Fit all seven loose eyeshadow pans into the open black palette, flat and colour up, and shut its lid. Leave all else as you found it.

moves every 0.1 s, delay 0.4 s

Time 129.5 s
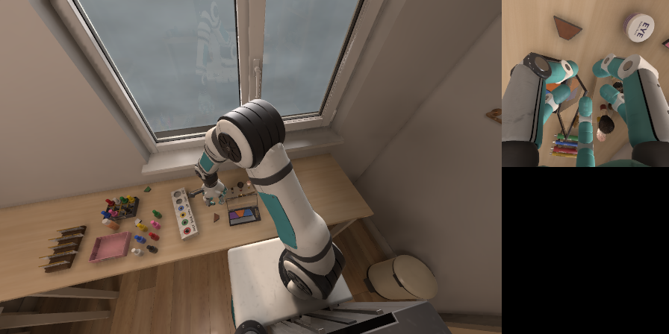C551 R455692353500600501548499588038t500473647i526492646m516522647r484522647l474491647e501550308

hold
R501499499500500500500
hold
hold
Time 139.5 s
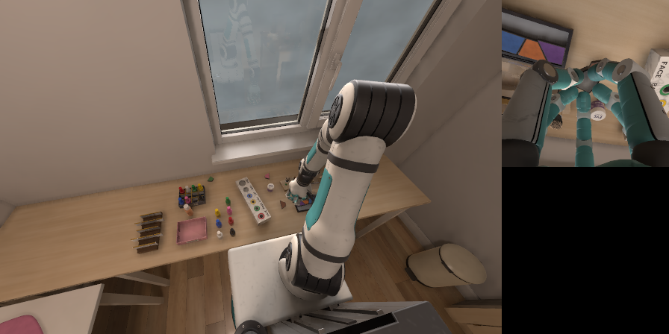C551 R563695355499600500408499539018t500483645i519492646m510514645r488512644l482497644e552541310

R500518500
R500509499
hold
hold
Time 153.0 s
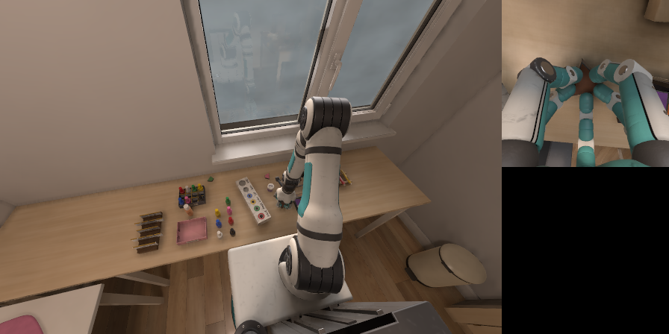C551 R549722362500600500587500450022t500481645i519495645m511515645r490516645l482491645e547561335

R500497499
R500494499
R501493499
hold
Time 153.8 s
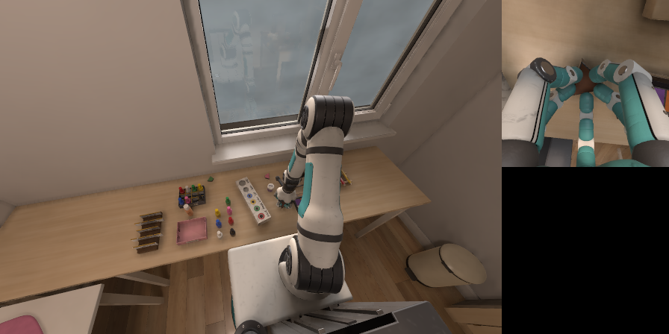C551 R549720361500600500587500450022t500481645i519495645m511515645r490516645l483491646e547559334

R503479498500491500500
R507475498500482500500
R515476497500473500500
R523480496500466500500
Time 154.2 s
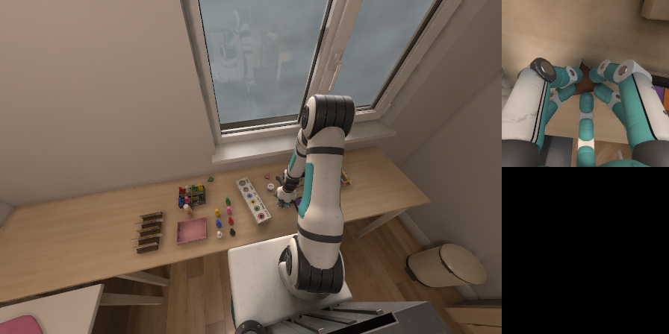C551 R549718361500600500587500451022t500481645i519495645m511515645r490516645l483491646e547558333

R529487496500462500500
R532493495500459500500
R533497495500457500500
R533499495500457500500
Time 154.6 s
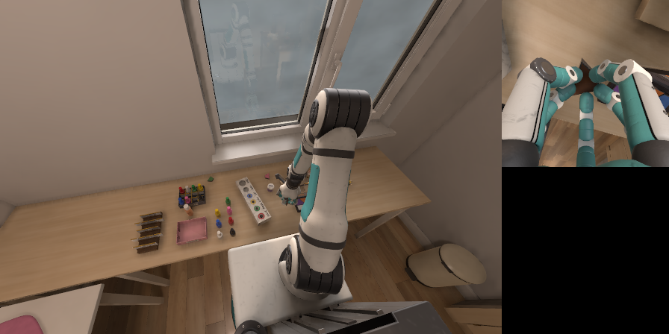C551 R553708361500600500598500479022t500481645i519495645m511515645r490516645l483491646e548551326

R532501494500458500500
R531504494500459499500
R528509495500463499500
R524514496500468500500
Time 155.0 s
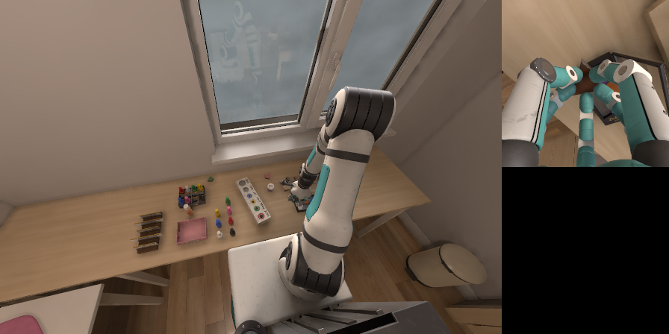C551 R566706359499600500592501538022t500481645i519495645m511515645r490516645l483491646e555549321

R516516497500478500500
R508516498500487499500
R502512499501494499500
R500508499
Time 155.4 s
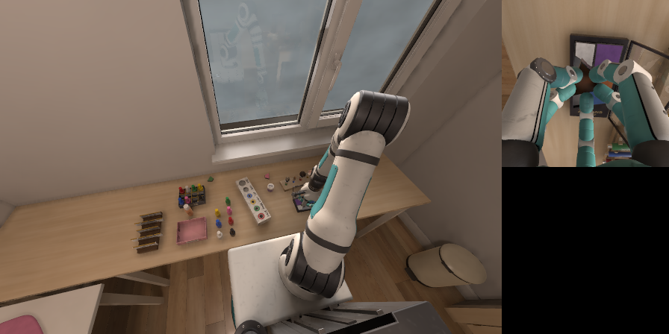C551 R579709357499600500558501582022t500481645i519495645m511515645r490516645l483491646e563551321

R499503498500500500500
R500500499
hold
hold
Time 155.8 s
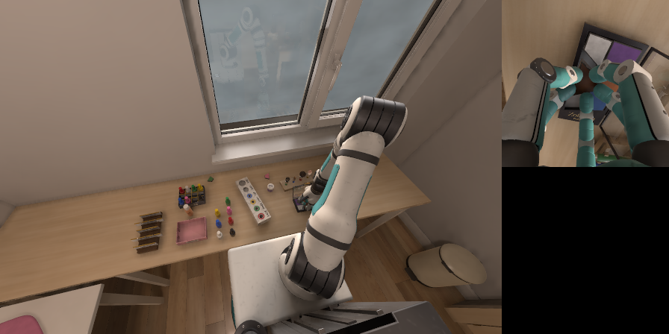C551 R582715357500600500542500591022t500481645i519495645m511515645r490516645l483491646e567556325

hold
hold
R499499499
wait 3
R500502499500499501500
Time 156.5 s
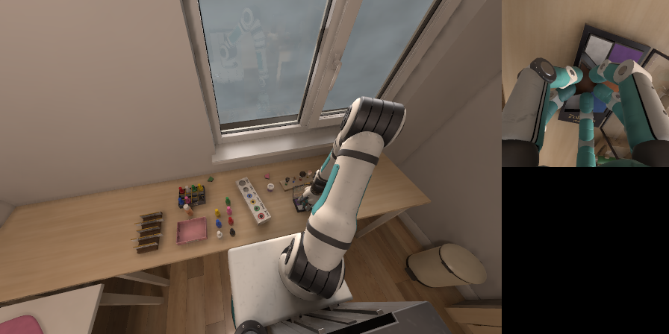C551 R582716357500600500543500590022t500481645i519495645m511515645r490516645l483491646e568557326

R500504499499499501500
R500505499
R500505500
R500503500
hold
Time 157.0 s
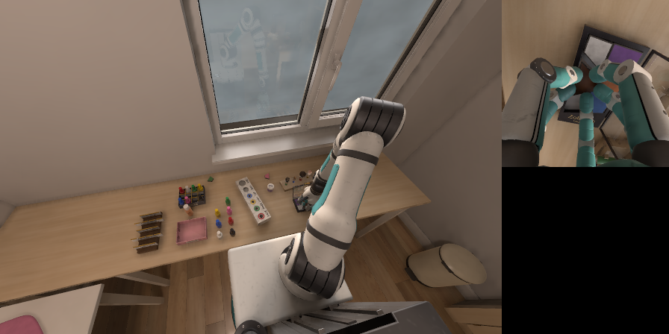C551 R582716357499600500542500591022t500481645i519495645m511515645r490516645l483491646e568557326

R500499500
R500500500
R500501499
R500502499
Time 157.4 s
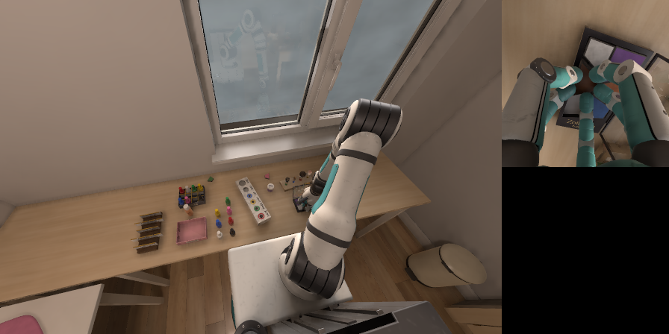C551 R582718357499600499542502591022t500481645i519495645m511515645r490516645l483491646e569559328

R500502499
R499502499
R498501498
R497500498
hold
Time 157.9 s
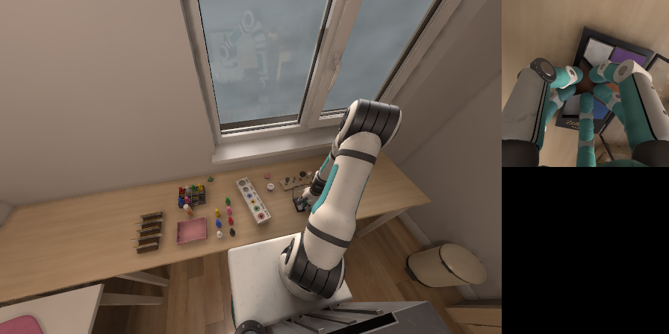C551 R582719357499600499542501591022t500481645i519495645m511515645r490516645l483491646e569560328

hold
hold
Rt500504498i492502496m496495497r503493496l506505496
Rt500500499i497500498m499499499r500497498l501504498
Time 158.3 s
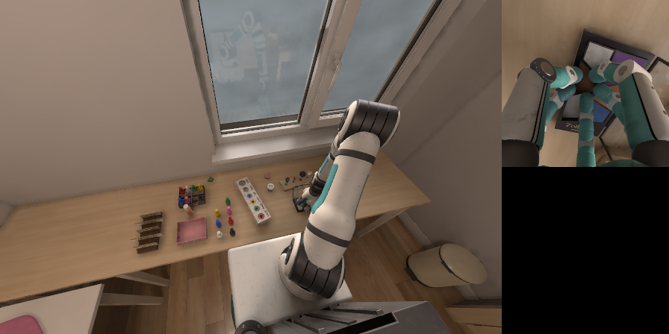C551 R581720357499600499542501591022t500481645i519495645m511515645r490516645l483491646e569560329

Rt500496501i502498500m502504501r497502500l496502500
Rt500494502i504498501m504505502r496504501l494501501
Ri505497502m504505502r495504502l494501502
Ri503499501r497503501
R500498499i502499501m502503501l498500501
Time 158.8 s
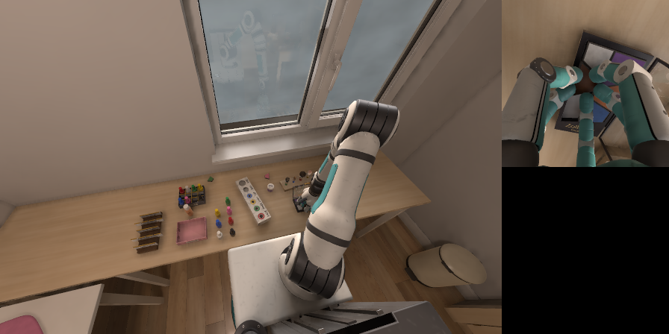C551 R581720357499600499542501591022t500481645i519495645m511515645r490516645l482491645e569560329

R500494499t500499500l499499500
R500489499t500498499i503499500m502503500r499502500l498499499
R500485499t500498500m501502500l498499500
R500487499
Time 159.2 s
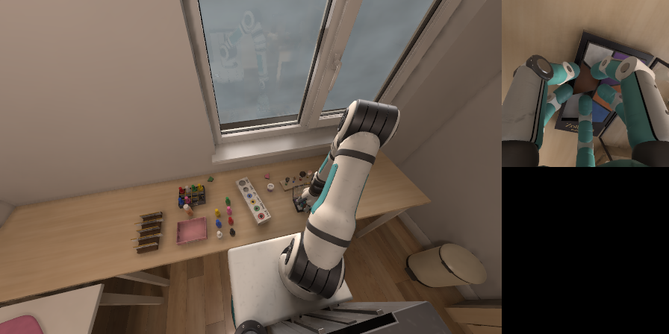C551 R581719357499600499542501591033t500475647i523492646m514519646r485520646l476493647e569560329

hold
R500498499
hold
hold
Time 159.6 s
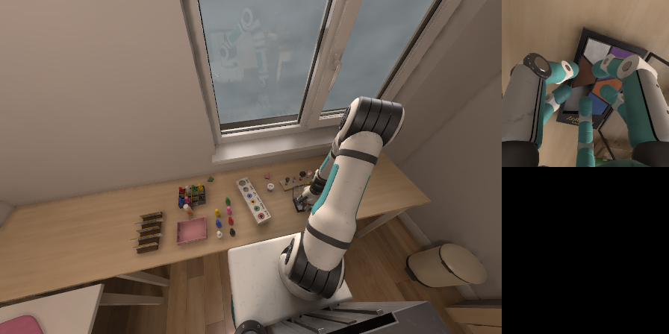C551 R581715357499600499542501591038t500473646i525492646m516522646r484522646l475492647e567557326

R500487499t500497500i502499500m502502500r498502500l497499500
R499474500
R494459505501497500500
R487454512502493500500
R474462525502490500500i501500500
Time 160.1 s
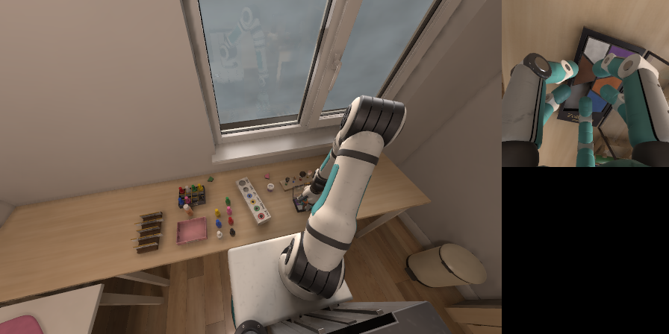C551 R581714357499600499542501591038t500473647i526491646m516522647r484522646l474492647e567556325

R463477537502489499500
R457490544503487499500
R456497545503486499500
R456499545503486499500
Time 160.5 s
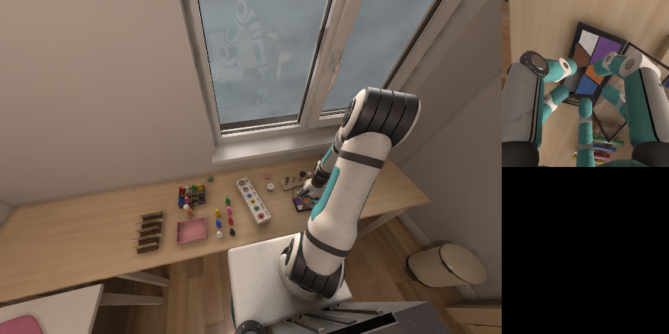C551 R578699360499600501537500593043t500470647i528491646m518524647r482524646l472491647e561546316

R457500545503487499500
R459506545504487499500
R462513546504487499500
R470524544503489499500
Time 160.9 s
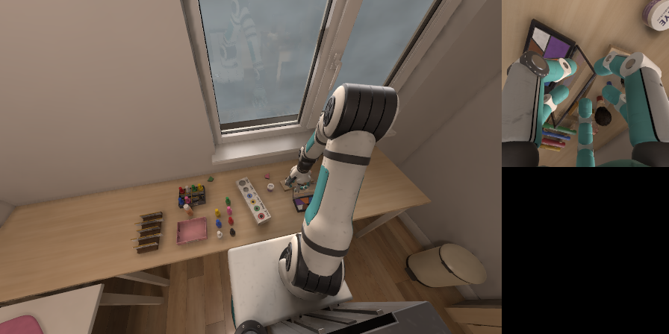C551 R561693377501600504520496598044t500470647i528491646m518524647r482524646l472491647e551546318

R480532540502491499500
R489533531502494500500
R494529523502497500500
R498521515
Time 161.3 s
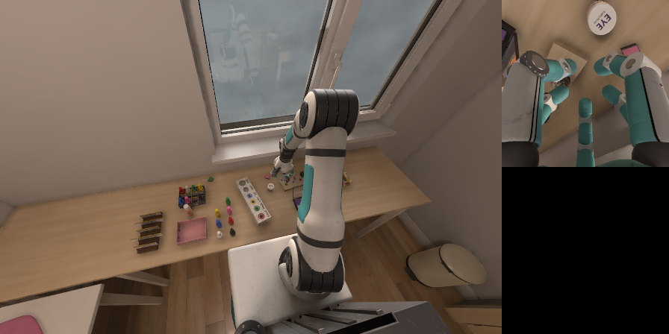C551 R544696397502600508500492600044t500470647i529491646m518524647r482524646l472491647e542553328

R499513509
R500506504
hold
hold
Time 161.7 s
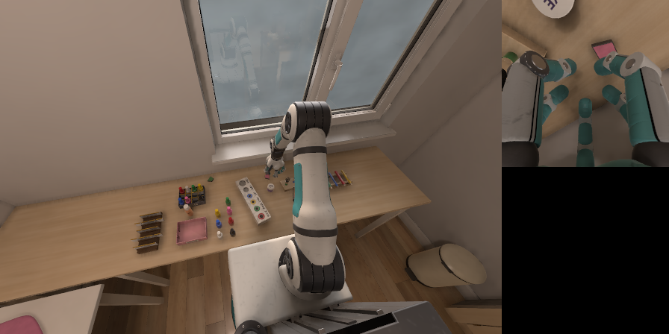C551 R537709411502599510491490599044t500470647i529491646m518524647r482524646l472491647e538567340

hold
hold
R501499499
R502499499
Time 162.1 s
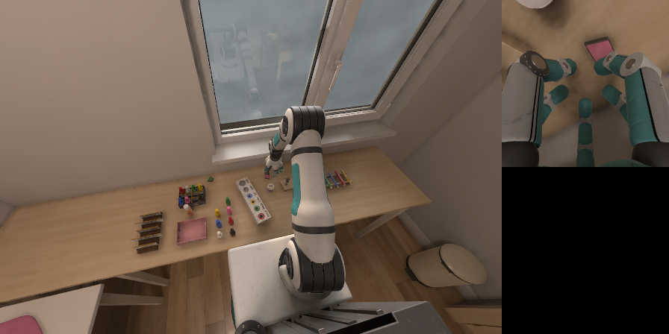C551 R536713413502599511491489599044t500470647i529491646m518524647r482524646l472491647e538571343

hold
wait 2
R500505499
R500511500500499501500
R500515500
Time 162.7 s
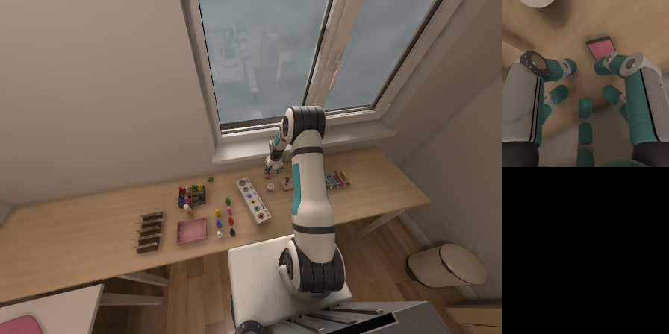C551 R537713413502599511491489599044t500470647i529491646m518524647r482524646l472491647e538571343

R501513500
R500511499
R500507500
R500504499499500500500
R500501498
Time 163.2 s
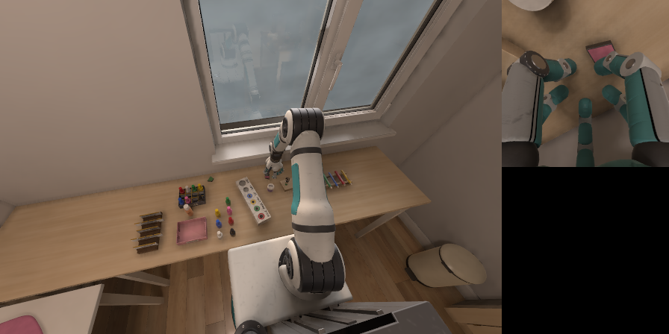C551 R537717414501599511490489599044t500470647i529491646m518524647r482524646l472491647e538574344

R500501497497500500500
R499501495495500501500i502499502
R499501492496500501500i502498502
R500501489498500500500i503498502
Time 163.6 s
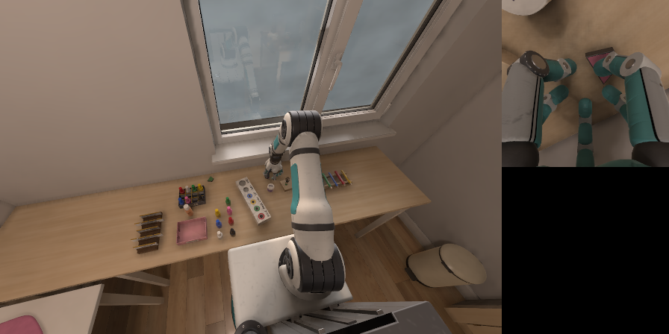C551 R536720414501599510490490599044t500470647i527491646m518524647r482524646l472491647e538577346

R500501489i504497502
R499500492
R500497496i505497503
R499492498499502500500t500502500i502499502m499499500r501499500l502501500
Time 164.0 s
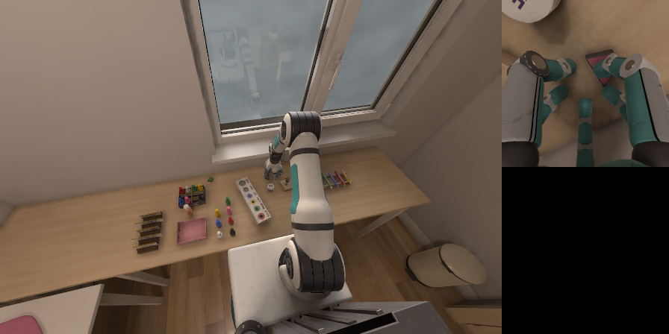C551 R536721412500600505490495599044t500470647i526492645m518524647r482524646l472491647e538577346

R493487498498515500500t500502499i498501499m498498499l503501499
R486483498497527501500t500506498i491503496m495494497r504494497l508502497
R483488498498528501500t500509496i487504494m493490495r507491495l512504494
R485495499498522501500t500499501i501500501m501501501r499501501l499500501
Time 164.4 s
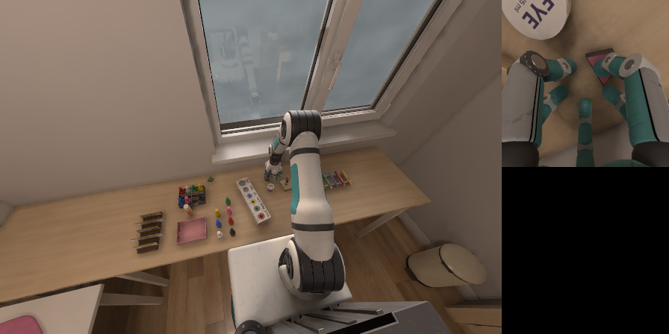C551 R536720409500600505490495599044t500470647i528491647m518524647r482524646l472491647e538576346

R492499499499512501500t500500501i500500501m500500501r500500501l501500501
Rt500496502i506498503m503505503r497504503l494498503
R500499499500501500500
hold
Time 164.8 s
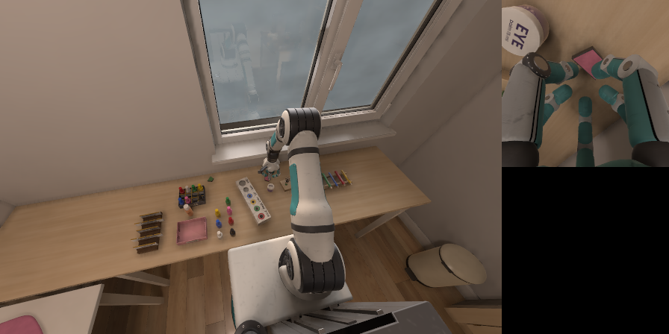C551 R531715409500600501520498598032t500476645i522493644m514519644r486519644l478493644e536573344

hold
R500508498t500501500i499501500m500499500r501499500l501500500
R500516497500501501500t500502499i497501499m498497499r502497499l503501499
R500517497t500505498i492503497m496493497r505493497l508503497
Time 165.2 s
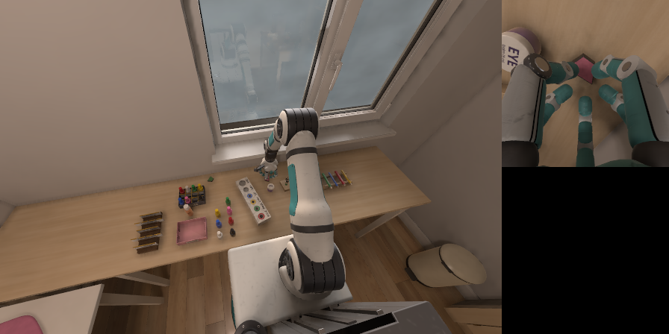C551 R529715408500600500531500595036t500474646i525492646m515521646r485521646l476492646e534573344

R500512498500501500500t500499500i499500500m501500500r500500501l499500500
R500506498t500502500i497501499m498498499r502498499l502501499
Rt500498502i503499502m502503502r498503502l497499502
Rt500501500i499500500m499499500r501499499l501500500
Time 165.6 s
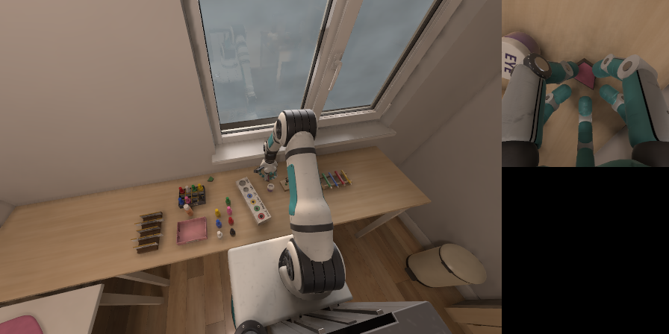C551 R528719408500600500532500595035t500474646i525492646m515521646r485521646l476492646e534576345

Rt500503499i495502498m497496498r504495498l505502498
Ri495501498m497496498r503496498l505501498
Rt500502499l503501499
Rt500502499i497501499r502498499l503500499
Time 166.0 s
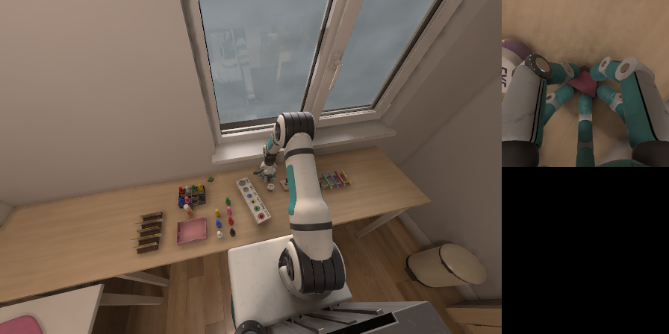C551 R528722408500600500533500595031t500475646i522493646m514519646r486519646l478493646e534578346

R501500499i496502498m498498499r503497498l504501499
Rt500502499m498497499
Rt500502499i495502498r504496498l505501498
R501499499t500503499i494502497m497496498r505495497l506501497
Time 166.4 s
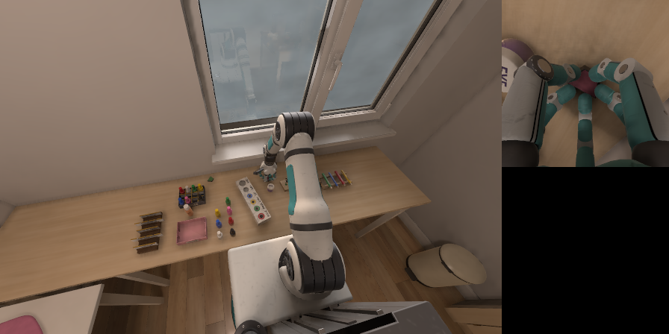C551 R528722408500600500533500595025t500478645i519493645m512516644r488516645l480494645e534578346

Rt500503499i493502497m496495497r505494497l507502497
R501499499
R501498499
hold
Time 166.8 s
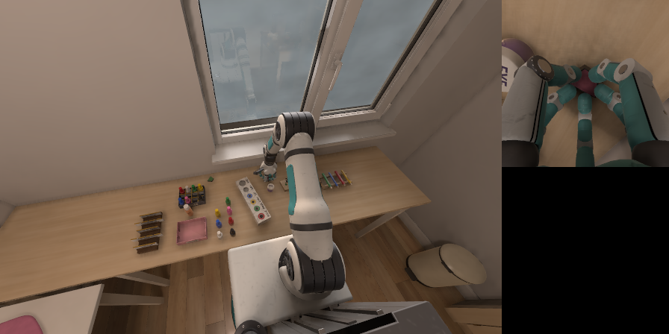C551 R528722408500600500533500595024t500479644i519494645m511515644r488515645l481495645e534578346

R500496500t500502499i492503496
R500493500
R500493499
hold
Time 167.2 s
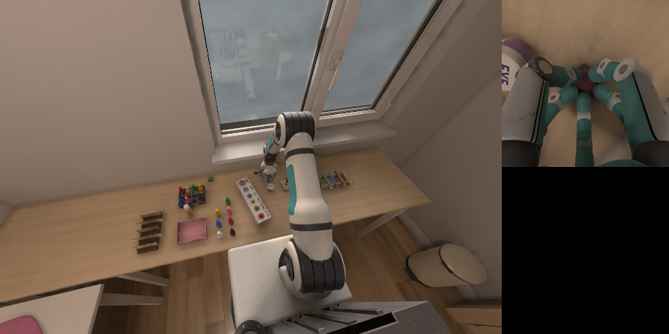C551 R528721408500600500533500595021t500480644i519493645m511514644r488513644l483496644e534577346

hold
hold
R502487496t500499500i495502498m499499499r503499498l502498499
R503473492500499500500
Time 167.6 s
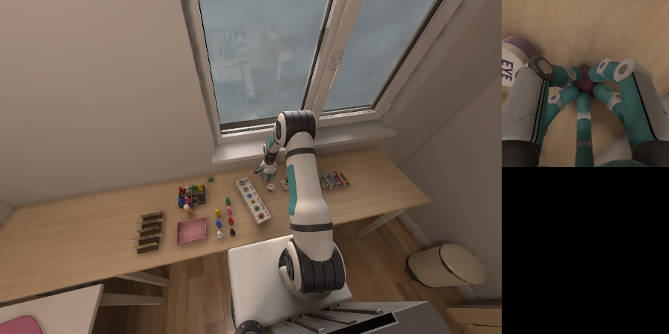C551 R528720408500600500533500595021t500480644i519493645m511514644r488513644l483497644e534576345

R505458487500492500500
R509450482500484500500t500501500r503500499
R520451475500476500500m498499499r503499499
R533460468500469500500t500502499i493503496m498498498r504498498l504500498
R545477463500465500500t500502499i492503496m497497498r505497498l505500498
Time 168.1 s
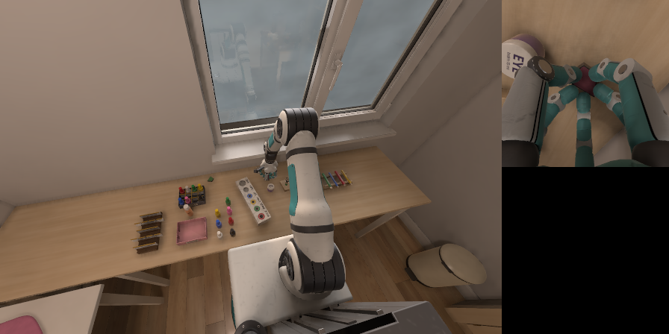C551 R529714406500600500532500595021t500479644i520493645m511514644r488513644l483496644e535572343

R552491462499462500500l505500497
R554499462499461500500t500502499
R553500464500460500500m497497498
R543500470500468499500t500502500i495502498m498497499r503497498l503501499
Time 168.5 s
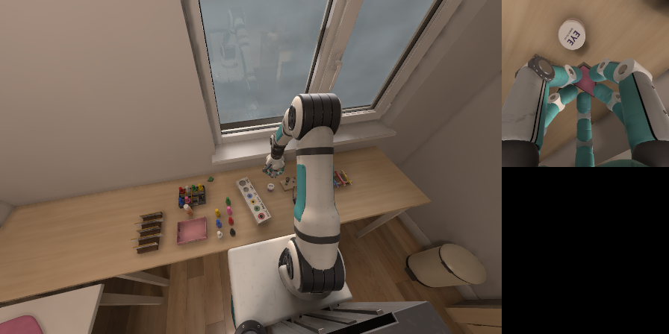C551 R537695396500600501499499600021t500480644i520493646m511514643r488513644l483496644e539555330

R522499484500484499500t500494503i508498504m505507505r495507504l491497505
Rt500497504i505498505m503505505r497504505l494498505
Rt500500503i503499504m502502504r498503504l497499504
R500499499500500500500m499498502r501499502
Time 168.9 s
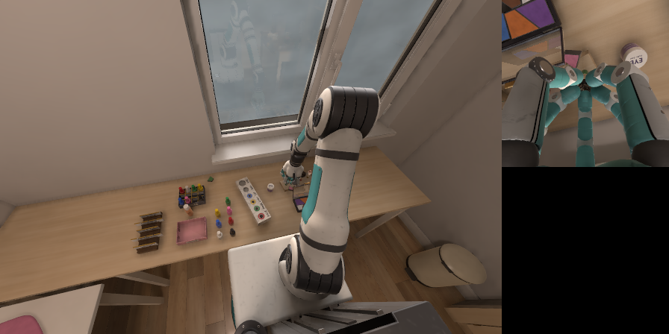C551 R558693381499600500446499584014t500482643i513496642m508511642r492510642l487496641e550548321

Rt500505500i496502500m497496500r503496500l504501500
Rt500506500i495502500m497496500r503496500l504502500
Rt500506500i495502500m496495500r503496500l504502500
Rt500506500i495501500r503496500l504502500
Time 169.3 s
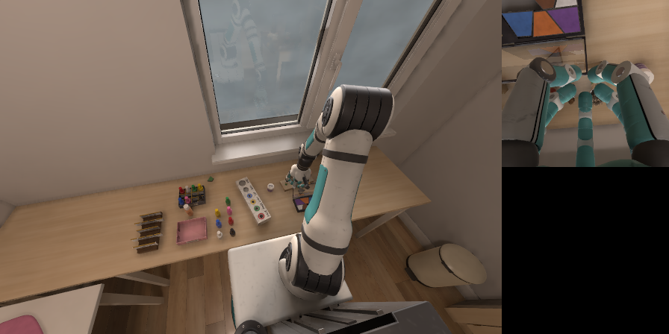C551 R564693377499600500435499576022t500479647i518494646m511516646r489514646l481494646e552547319

Rt500506500i495501500m496495500r503496500l505501500
Rt500506499i494502499m496495499r504495499l505501500
Rt500499499i500500499m499498499r501499500l501500500
Rt500495499i504499499m502503498r497504499l497499499
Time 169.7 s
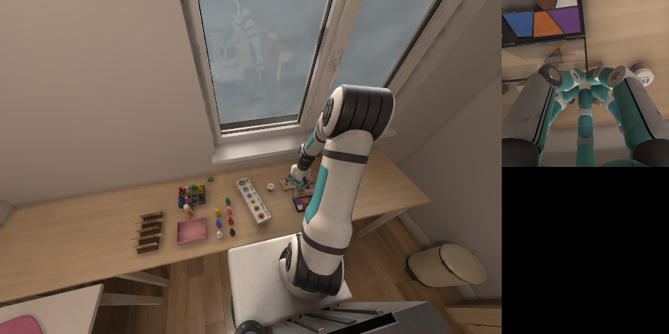C551 R564693377499600500434499576011t500486647i513496647m508511647r492511647l485495646e552547319

Rt500492499i507497499m504506498r495507499l494498499
Rt500490500i510497500m506509499r494509499l491497500
Rt500489500i511496500m507510500r493510500l489497500
Rt500488500i512496500m508510500r493510500l488496500
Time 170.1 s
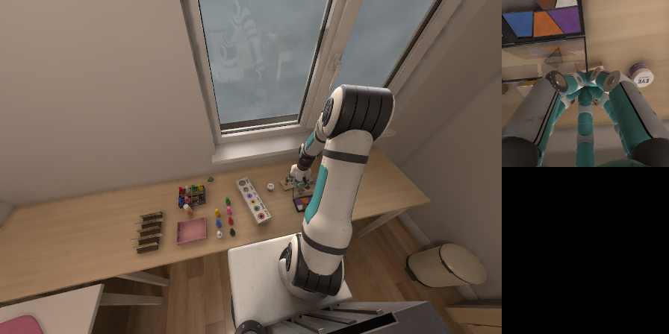C551 R564693377499600500434499576006t500489648i511497648m507509648r494509648l488496648e552547319

Rt500488500i512496500m507510500r492510500l488496500
Rt500488500i512496500m507510500r492510500l488496500
Rt500489500i512496500m507510500r492510500l488496500
Rt500489500i512496500m507510500r493510500l489496500
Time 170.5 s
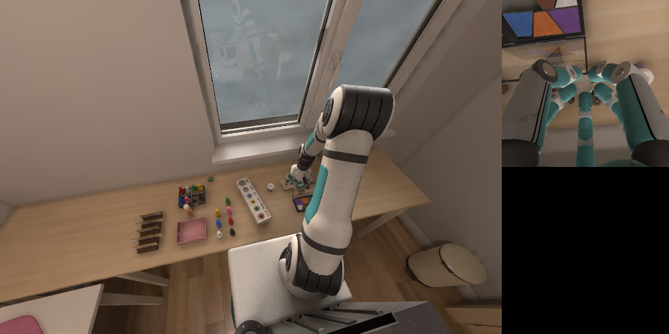C551 R564693377499600500434499576026t500478647i520494647m512517646r488516647l480493647e552547319

Rt500489500i511496500m507510500r493510500l489496500
Rt500489500i511496500m507510500r493510500l489496500
Rt500489500i511497500m507510500r493510500l488497500
Rt500489500i512497500m507510500r493510500l488497500
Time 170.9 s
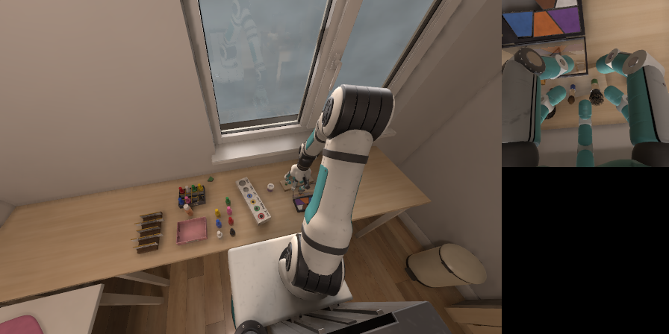C551 R564693377499600500435499576054t500464647i533489647m520528646r479528647l467489646e552547319

Rt500489500i512496500m507510500r493510500l488496500
Rt500488500i512496500m507510500r493510500l489496500
Rt500488500i511496500m507510500r493510500l489496500
Rt500488500i511496500m507510500r493510500l489496500
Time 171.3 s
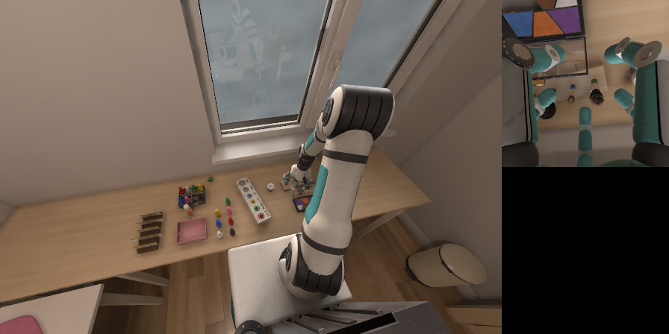C551 R564693377499600500435499576082t500450647i546485647m528539646r471539647l454485647e552547319

Rt500489500i511496500m507510500r493510500l488496500
Rt500489500i511496500m507510500r493510500l488496500
Rt500489500i511497500m507509500r493510500l489497500
Rt500489500i511497500m507509500r493509500l489497500
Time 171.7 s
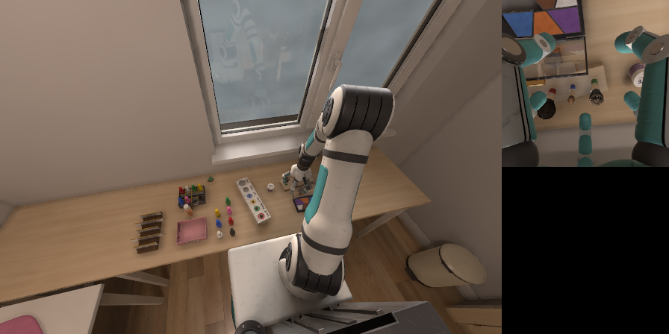C551 R564693377499600500434499576111t500436647i560480647m537551647r463551647l440480647e552547319

Rt500490500i511497500m507509500r494509500l489497500
Rt500492500
Rt500496500
Ri501500500
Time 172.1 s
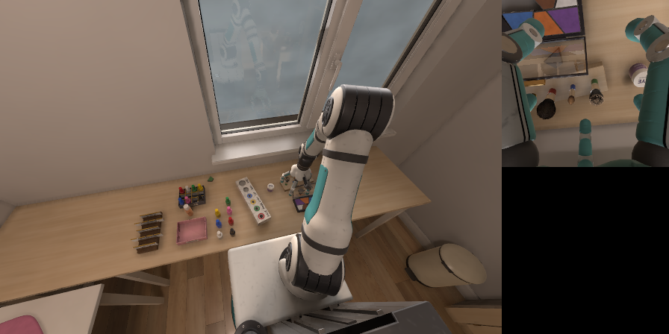C551 R564693377499600500434499576140t500422647i573476647m545563647r454563647l426476647e552547319

hold
R501499499499501500500
R501498499498502500500
R501498499496502499500
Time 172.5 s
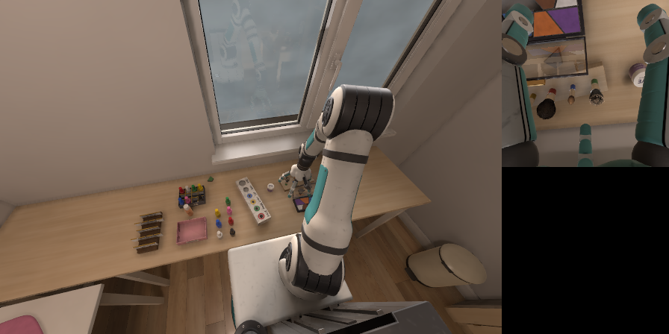C551 R564693377499600500434499576158t500411647i585473647m552572647r448572647l415473647e552547319

R501497499494503499500
R501497499493504499500
R502496499492505499500
R502496498492505499500
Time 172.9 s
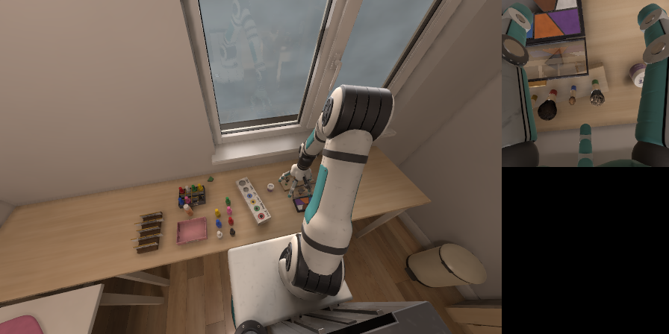C551 R564693377499600498436501577158t500411647i585473647m552572647r448572647l415473647e552547320

R502496499492505499500
R502496499492504499500
R502496499492504498500
R501496499492505498500
